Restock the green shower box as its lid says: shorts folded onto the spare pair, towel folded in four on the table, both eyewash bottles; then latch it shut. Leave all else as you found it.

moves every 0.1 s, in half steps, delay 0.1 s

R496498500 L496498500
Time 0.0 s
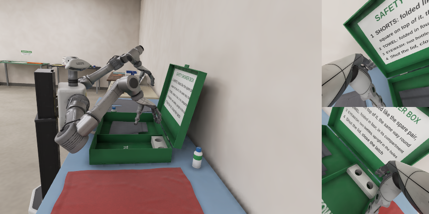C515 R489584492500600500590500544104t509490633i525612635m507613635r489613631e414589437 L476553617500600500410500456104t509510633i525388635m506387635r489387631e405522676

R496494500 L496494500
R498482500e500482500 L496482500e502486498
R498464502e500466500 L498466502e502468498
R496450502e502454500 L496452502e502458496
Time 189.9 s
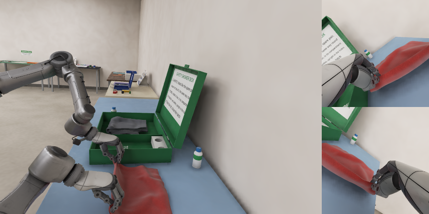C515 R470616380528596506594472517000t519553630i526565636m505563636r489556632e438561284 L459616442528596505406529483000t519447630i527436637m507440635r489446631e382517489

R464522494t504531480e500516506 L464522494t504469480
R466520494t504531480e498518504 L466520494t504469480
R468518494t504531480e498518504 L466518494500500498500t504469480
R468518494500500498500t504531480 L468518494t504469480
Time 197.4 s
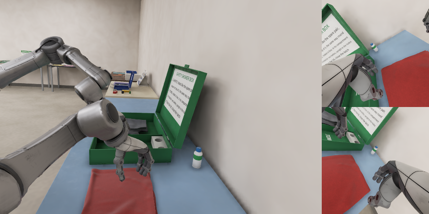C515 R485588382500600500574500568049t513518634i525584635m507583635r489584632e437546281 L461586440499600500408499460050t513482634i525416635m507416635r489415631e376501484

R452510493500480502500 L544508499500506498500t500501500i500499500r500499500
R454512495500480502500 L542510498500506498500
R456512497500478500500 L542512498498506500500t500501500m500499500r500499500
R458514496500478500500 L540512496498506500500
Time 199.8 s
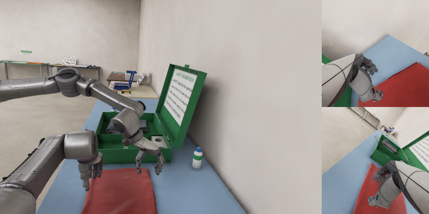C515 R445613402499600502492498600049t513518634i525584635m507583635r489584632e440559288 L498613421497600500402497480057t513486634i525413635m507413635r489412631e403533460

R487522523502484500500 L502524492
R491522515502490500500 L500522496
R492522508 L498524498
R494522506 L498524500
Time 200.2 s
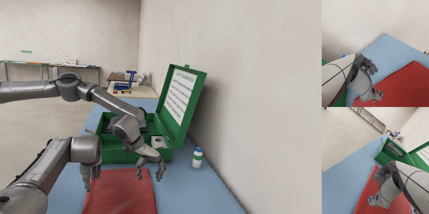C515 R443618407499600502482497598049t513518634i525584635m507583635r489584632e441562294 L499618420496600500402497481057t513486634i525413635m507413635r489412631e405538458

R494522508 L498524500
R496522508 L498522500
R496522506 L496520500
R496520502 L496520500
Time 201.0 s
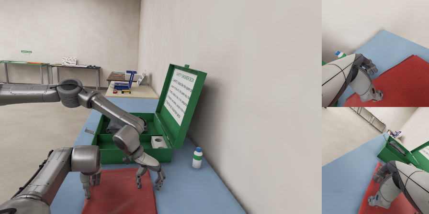C515 R442628408499600502482497598049t513518634i525584635m507583635r489584632e441569296 L500628419497600500402497481057t513486634i525413635m507413635r489412631e406544456

R498512500 L496516500
R498512502 L496514500
R498512502 L496512500
L498508502
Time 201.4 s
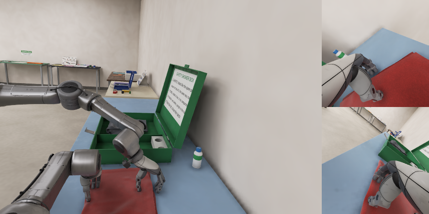C515 R443631409499600503482497598049t513518634i525583635m507583635r489584632e441571296 L500632419497600500402497481057t513486634i525413635m507413635r489412631e406547456

hold
R498506500m500501501
hold
Rt500502500i500498500m500499500r500499500 Lt500498500i500502500m500502500r500502500
Rt500506500i500497500r500495500 L494504500t500496500m500501500r500505500
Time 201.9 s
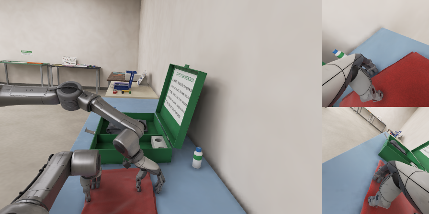C515 R443631409499600503482497598049t513518634i525583635m507583635r489584632e441571296 L500632419496600500402496481057t513486634i525413635m507413635r489412631e406548455

Rt501515498i500492499m500496499r500494500 L492506500t501489499i499506500m500503500r500506500
Rt502526495i499486498m500493499 Lt500498500i500502500r500502500
Rt503535489i498480495m500489498r500496500 L494506500500502496500t500494500i500503500r500502500
Rt502525492m500490498r500495500 L494506500t502479497i499511499m500507499r500504500
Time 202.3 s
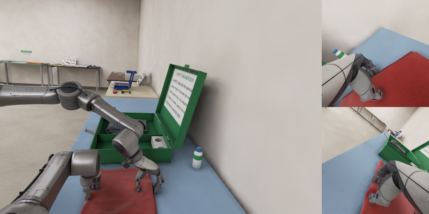C515 R443631409499600502482497598031t515530632i525576635m506579634r489578632e441571296 L499632419496600500402496481050t513483634i525417635m507415635r489417631e406547456

R498502500502500500500t499510497i500492498m500492499r500493500 L492506500500500498500t503464490i498520496m500511497
Rt498499501i500496500m500496500r500494500 L494506500t505455483i498524493m499514496r500505500
Rt498497502i500497501m500498501r500495500 L496504500t504464486i499518494m499512497r500506500
Rt498494503i500501501m500500501r500499500 L494502500t500483494i500508498m500508499r500508500
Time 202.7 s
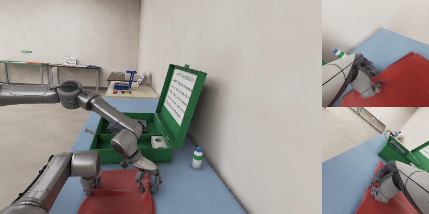C515 R443631409500600504482496598008t518545629i524567633m506571633r489571632e441572296 L498632419497600499402497482012t518458629i523435632m506426633r489421631e406546457

R494502498t498490503i501504501m500501501r500501500 L494500500t499493499i500505500m500503501r500508500
Rt498488503i501506501m500502501r500503500 L494500500500500500500t498498501i500503501m500502502r500507500
Rt498492502i501503501m500501501r500501500 L494500500t498500501i500503500m500501501
Rt499497502i500502501m500501501r500498500 L492502500t498503502i500501501m500500501r500501500
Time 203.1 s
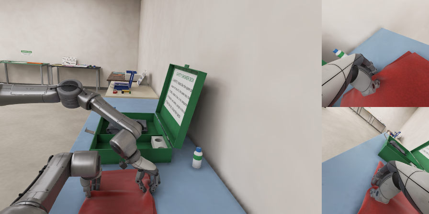C515 R443631409500600504482496598018t516536632i524569634m506571634r489571632e441572296 L497632419497600499402497482007t518456630i524434633m506431633r489431631e406545457

Rt500506499i500496499m500499500r500496500 L492504500t498508503i501498501r500499500
Rt501518494i499490497m500496498 L492502500500500502500t498511503i501497501m500499501r500497500
Rt503530487i498483494m500491497r500497500 L492504500t498509503i501499501r500500499
R498504500500500502500t504533483i498481493m500489496 L492504500t499505502r500502500
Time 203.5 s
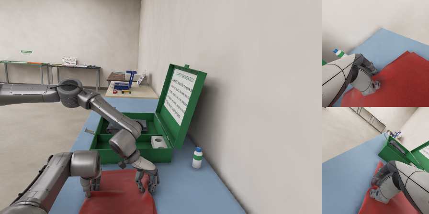C515 R443631409500600504482496598012t517540632i524567634m506571634r489568632e441572296 L496632418497600499402497482012t517460632i525432635m506431635r489431632e406545457

Rt503528485m500489497 L490504501500500502500t500494499i499506498m500502499r500505500
R498502500500500500500t503529484i498483493m500489497r500498500 L490504501t502480493i498513495m500507497
Rt503529483i497482492m500488496 L492504500t503469485i497519492m500511496r500503500
R498502498500500500500t503530483i497480492m500488496r500497500 L492504502500500502500t504468482i497520492m500511496
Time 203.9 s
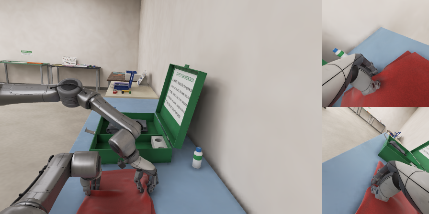C515 R443631409499600504482496598003t518547630i524564633m506568634r489567632e441572296 L495632418495600499402495482007t518457631i524436634m506432634r489434631e406544458

Rt503530483m500488496 Lt504468482i498521491r500502500
Rt503531483 L492504500t504468482m499509496
R498502500500500500500t504532482i499479491m499487496r500498499 L492502500t504468482i497523490m499510496r500502500
Rt504532482i499478491r500497499 L492502500t504469482i494522491m500511496r500503500
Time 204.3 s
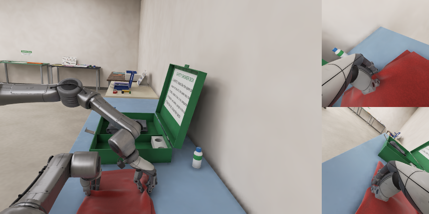C515 R443631409499600505482495598003t518547631i523564634m506567634r489564632e440572295 L494632418495600499402495482002t518453630i528436634m506435634r489436631e405544458

Rt504532481 L492502500t504469482m500512496
R498502500500500500500t504532482i493479491m500486495r500497500 Lt503469482i499525490
Rt503527484i492488494m500484494r500497500 Lt504469482m500512496r500502500
Rt503526485i493486494 Lt504469482
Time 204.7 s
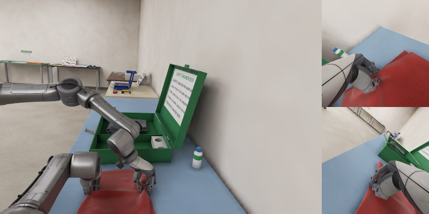C515 R443631409499600505482495598000t520554628i529556632m505568635r489562631e440572295 L493632418495600499402495482000t519451630i529438634m506435634r489438632e405544458

Rt502525484i496480490 Lt504468481i495524489m500513495r500502500
Rt502525484i496479490 Lt504468481r500502499
Rt503526484m501483493r500499500 Lt504468481i496525489
Rt503526484 Lt504468481
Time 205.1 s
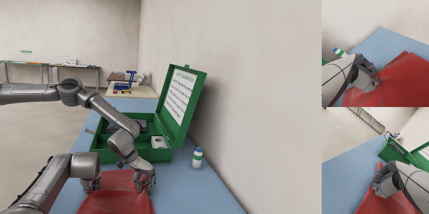C515 R443631409499600506482494598000t520555628i525560634m505567636r489560631e440572295 L493632418495600499402495482000t519451631i525436635m507436634r489440632e405544459

Rt503526484 Lt504468481
Rt503526483i496478489r500499500 Lt504467481i497526488r500501500
Rt503526483 Lt504467481m499513495
Rt503526483 Lt504467480r500502500
Rt503526484i493481491m500482493r500499500 Lt504467480
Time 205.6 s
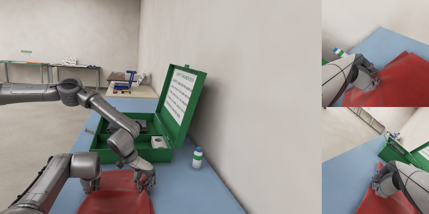C515 R443631409499600506482494598000t520555629i528558634m506567636r489559631e440572295 L493632418495600499402495482000t519451631i525436635m506436635r489440631e405544459

Rt503526483 Lt504467480i496527488m500514494
R496498500t503526483 L496500500t504467480
R498494500t503527483i493480490r500499500 L496494502t504467480
R498486500t503527483m500482492 L496486502500500498500t504466479r500502500
R496480500t503527483 L498478500t504466479i497527487
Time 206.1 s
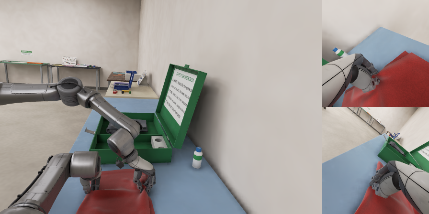C515 R443631409499600506482494598000t520555629i528558634m506567636r489558631e440572295 L493632418495600499402495482000t518451631i524436636m506437635r489442632e405543459

R496474500t503527483i495478489r500499500 L498472500500500498500t504466479
R496474500498500500500t503527483 L498472502500500498500t504466479
R496472500t503527483m500481492 L498470502500500496500t504466479
R496472502t503528482i496476488 L498470502t504466479
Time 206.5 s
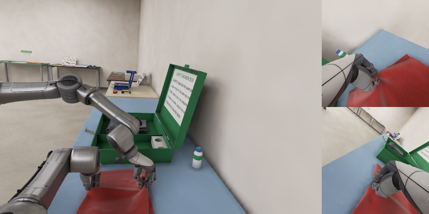C515 R443626408499600505482495598000t520555629i525561635m506567637r489557632e441569295 L494627418496600499402496482000t518451631i524437636m506437635r489443632e404540460

R498470502t503528482e504478504 L498470500502498498500t504466479
R498472500498500500500t503528482e504478506 L498472500502498498500t504466479
R498474500t503528482e504480508 L498474500500500498500t504466479
R498478502t503528482 L498476502500500498500t504466479
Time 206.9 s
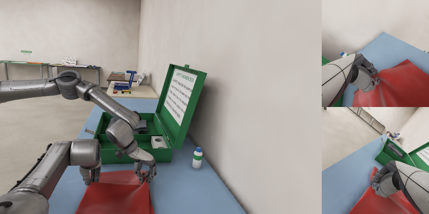C515 R442620408499600504482496598000t520555629i526560635m506567637r489557632e441565295 L494621418498600500402498481000t518451631i524437636m506437635r489443632e404536460

R498482502t503528482 L498480502500500498500t504466479
R498484500t503528482 L498484500t504466479
Rt503528482 L498490500500500498500t504466479
Rt503528482 Lt504466479
